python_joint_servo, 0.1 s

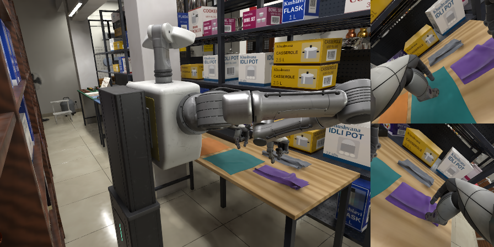R joints 80 61 -108 141 23 -77 116, 516 -150 122, 3 0 -100, 100 0 3, 15, tips 15 29 134, 16 72 135, 7 47 80, -11 43 71. L joints 66 44 -86 136 27 -96 107, 517 61 122, 4 0 -100, -100 0 -4, 13, tips 15 -31 134, 17 -72 135, 7 -47 80, -11 -43 71. Torso joints 728. Base. Camera -339 -766 597, 51 82 -28, 84 -54 -6
right.servo_j([1.403, 1.060, -1.888, 2.463, 0.407, -1.337, 2.021])
right.gripper.move(0.015)
right.move_thumb(0.015, 0.029, 0.134)
right.move_index(0.016, 0.072, 0.135)
right.move_middle(0.007, 0.047, 0.080)
right.move_ring(-0.011, 0.043, 0.071)
left.servo_j([1.144, 0.771, -1.504, 2.382, 0.467, -1.669, 1.863])
left.gripper.move(0.013)
left.move_thumb(0.015, -0.031, 0.134)
left.move_index(0.017, -0.072, 0.135)
left.move_middle(0.007, -0.047, 0.080)
left.move_ring(-0.011, -0.043, 0.071)
torso.move(0.728)
base.move(0.000, 0.000, 0.000)

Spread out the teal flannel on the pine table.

right.servo_j([1.415, 0.948, -1.868, 2.430, 0.445, -1.395, 2.064])
right.gripper.move(0.016)
right.move_thumb(0.014, 0.028, 0.134)
right.move_index(0.016, 0.073, 0.135)
right.move_middle(0.006, 0.047, 0.080)
right.move_ring(-0.011, 0.043, 0.072)
left.servo_j([1.108, 0.874, -1.501, 2.407, 0.449, -1.599, 1.820])
left.gripper.move(0.016)
left.move_thumb(0.015, -0.028, 0.134)
left.move_index(0.016, -0.073, 0.135)
left.move_middle(0.007, -0.047, 0.081)
